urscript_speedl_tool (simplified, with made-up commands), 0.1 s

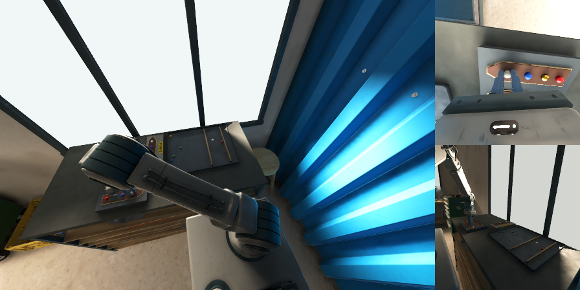R -436 716 287, -1 100 0, -91 -1 -42, 15. Base. Camera 770, 0 77 64, 100 0 0

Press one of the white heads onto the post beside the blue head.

speedl(in_tool([0.000, 0.000, 0.017, 0.00, 0.00, 0.00]), a=5)
rq_move(255)
set_base([0.000, 0.000, 0.00])
